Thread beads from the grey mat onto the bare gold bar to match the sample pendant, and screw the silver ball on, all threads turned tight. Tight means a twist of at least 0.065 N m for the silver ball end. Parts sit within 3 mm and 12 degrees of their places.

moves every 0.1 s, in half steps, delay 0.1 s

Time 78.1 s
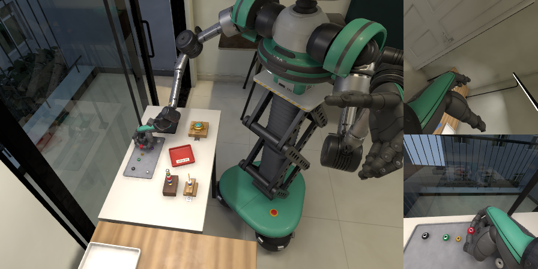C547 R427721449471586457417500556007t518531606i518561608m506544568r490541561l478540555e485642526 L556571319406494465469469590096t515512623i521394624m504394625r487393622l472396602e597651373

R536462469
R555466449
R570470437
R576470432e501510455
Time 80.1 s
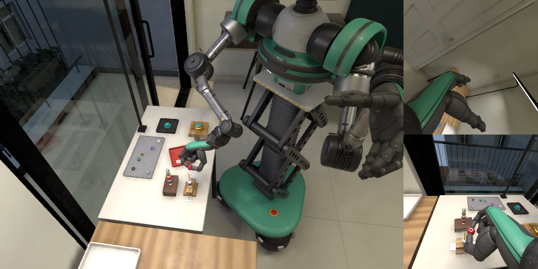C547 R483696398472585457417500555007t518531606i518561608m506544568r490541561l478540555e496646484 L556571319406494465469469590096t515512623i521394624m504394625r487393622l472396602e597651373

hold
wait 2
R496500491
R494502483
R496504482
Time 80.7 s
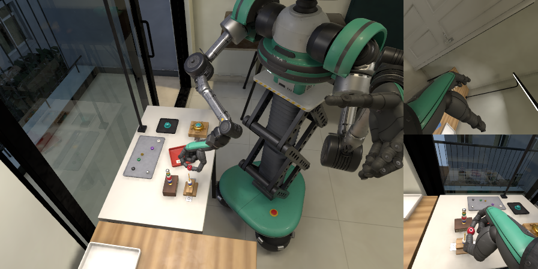C547 R482696396472586457417500555007t518531606i518561608m506544568r490541561l478540555e496645483 L556571319406494465469469590096t515512623i521394624m504394625r487393622l472396602e597651373

R497508486
R497510495
R500510500
R500512500i501496498
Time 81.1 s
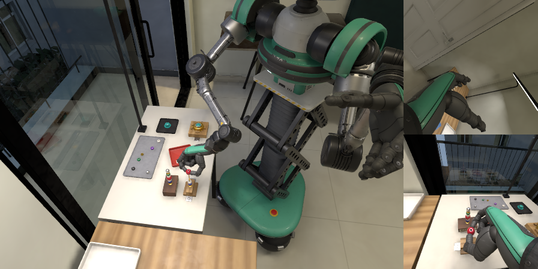C547 R481698394472586457417500555007t518531606i518561608m506544568r490541561l478540555e498646481 L556571319406494465469469590096t515512623i521394624m504394625r487393622l472396602e597651373

R500516500
R500522500
R500526500
R500532500
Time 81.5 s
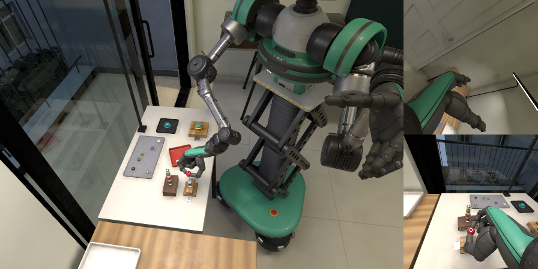C547 R481703394471586457417500555006t518531606i518561608m506544568r490541561l478540555e499648481 L556571319406494465469469590096t515512623i521394624m504394625r487393622l472396602e597651373

R500538500e510506493
R500532500
R500520500i500497499
Rt499500500i500499500
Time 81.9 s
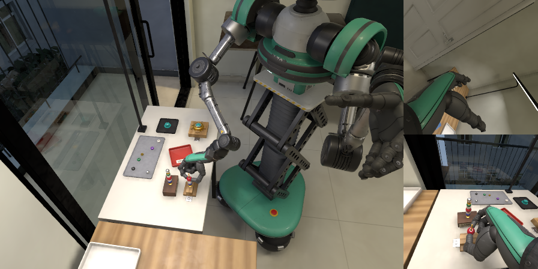C547 R481710394471585457417500555006t518531606i518561608m506544568r490541561l478540555e501649480 L556571319406494465469469590096t515512623i521394624m504394625r487393622l472396602e597651373

Rt500499500i500501500
Rt500498500i500501500
Rt500498500i500502499
Rt500497500i500502499
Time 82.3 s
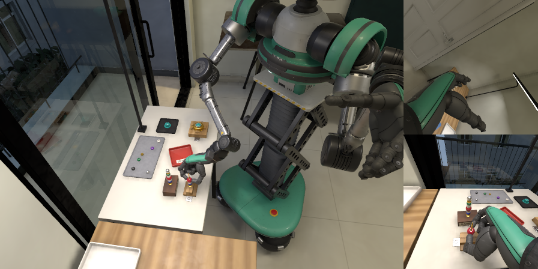C547 R481710394472585457416500555009t517529606i518563608m506544568r490541561l478540555e501649480 L556571319406494465469469590096t515512623i521394624m504394625r487393622l472396602e597651373

Rt500495500i500506499m500500501r500500501l500500501
Rt500497500i499505500m500500503r500500502l500499502
Rm500499505l501499503
Rr500500502l501499503
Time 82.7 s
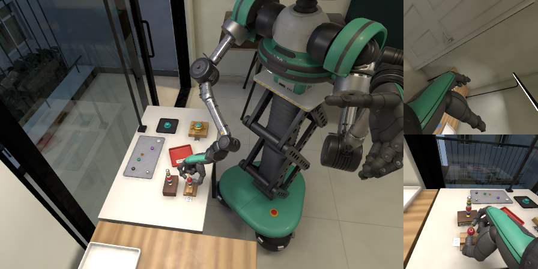C547 R481710394472585457416500555016t517525606i517568607m506544570r490541562l478540556e501649480 L556571319406494465469469590096t515512623i521394624m504394625r487393622l472396602e597651373

Rm500500503r500500502
Rr500500502
Rr500500502l500500501
Rm500500501
hold
R501498502
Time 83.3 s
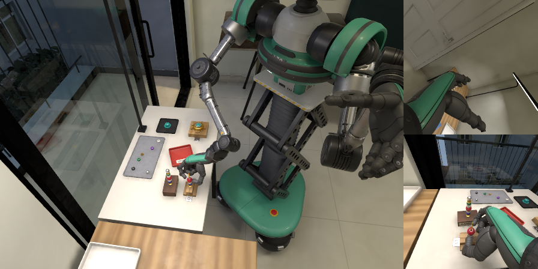C547 R481710394472585457416500555016t517525606i517569608m506543574r490541566l478539559e501649480 L556571319406494465469469590096t515512623i521394624m504394625r487393622l472396602e597651373

R502488504
R503474507
R504454518
R500442533502502499500t500502500i500498500
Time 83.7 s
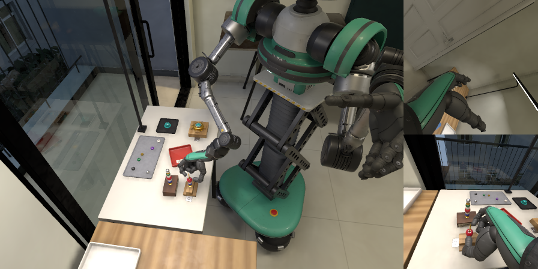C547 R482705396472585457416500555016t517525606i517569608m506543574r490541566l478539559e499648483 L556571319406494465469469590096t515512623i521394624m504394625r487393622l472396602e597651373

R483464557502508499500t500503499i500498499m500500499r500500499l500500499e465490543
R464498577502512499500t500502500i500498500m499500500r500499500l501500500e468498558
R456520588504514498500t500501500m500500499r500500499e473504569
R452524590504514498500m500500501r500500501e479502570
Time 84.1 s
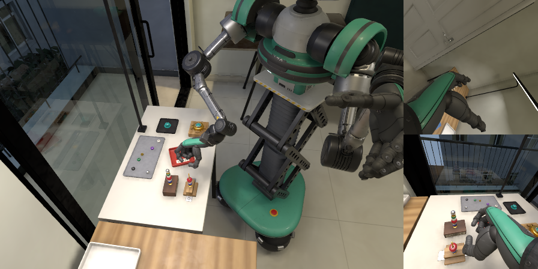C547 R477701409470586459420500560012t517527606i517567607m506543574r490540566l479539559e493647491 L556571319406494465469469590096t515512623i521394624m504394625r487393622l472396602e597651373

R452526590501516497500e480500570
R453526587501516497500
R455526586504514498500
R453526587504514498500
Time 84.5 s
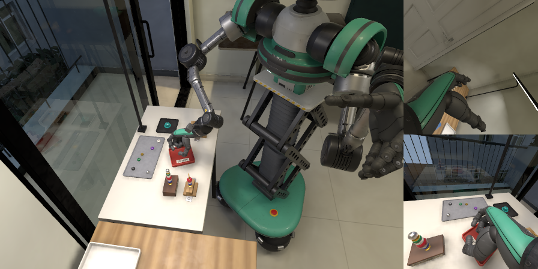C547 R466707430467587465428500569012t517528606i517567608m506543575r490540566l479539559e488647510 L556571319406494465469469590096t515512623i521394624m504394625r487393622l472396602e597651373

R452524588504514498500e491488564
R453524587504514498500e492484562
R455524586501514497500e496486560
R456524584501514497500e498488556
